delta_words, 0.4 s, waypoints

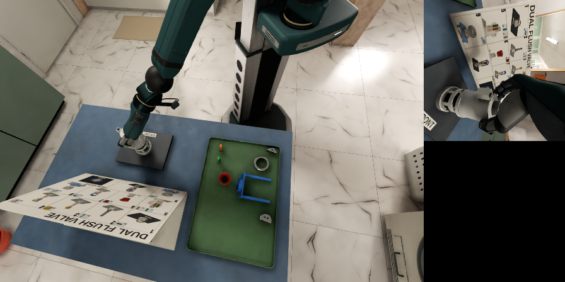R -323 578 292, -63 76 17, -27 -1 -96, 52, tips 15 12 124, 21 80 125, 4 79 125. Base. Camera 1582, -7 91 40, 100 7 0

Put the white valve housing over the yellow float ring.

R down 20 tipaway 0 close 15t501515498i499492499m500494499 B500500500
